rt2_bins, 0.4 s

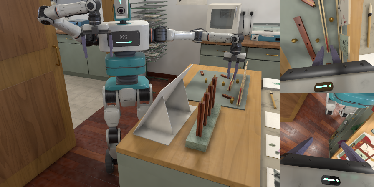R 346 -136 328, 0 0 -100, 0 100 0, 128. L 175 713 92, 1 -1 -100, 49 87 0, 28. Base. Camera 1600 50 663, -91 3 -42, 4 100 -3

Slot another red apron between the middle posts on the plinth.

0 128 128 128 128 128 128 0 120 135 126 129 129 128 200 128 128 128
